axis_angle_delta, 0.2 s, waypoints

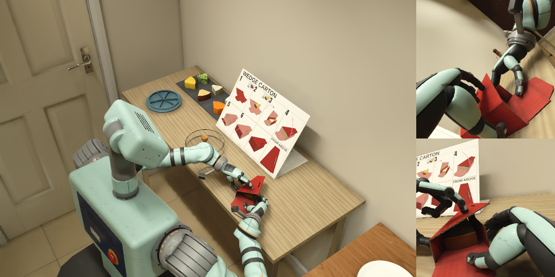R 506 -28 15, 35 78 -52, 94 -30 17, 41, tips 14 13 104, 18 66 105, 3 66 105. L 510 23 48, 20 -51 -83, -20 81 -55, 44, tips 13 0 100, 13 -77 101, 6 -37 62. Base. Camera -286 -695 1249, 49 57 -66, 75 -66 -2

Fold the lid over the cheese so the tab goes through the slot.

right position: 0.0 0.1 -0.3; rotation: -0.93 -0.32 -0.17 0.5; gripper: 4.6; thumb: -1.0 -0.6 -0.1; index: 0.0 -0.1 -0.1; middle: 0.0 0.0 0.0
left position: 0.0 0.0 -0.1; gripper: 4.2; thumb: 0.0 -0.3 -0.3; index: 0.0 0.3 -0.3; middle: 0.0 0.0 0.0
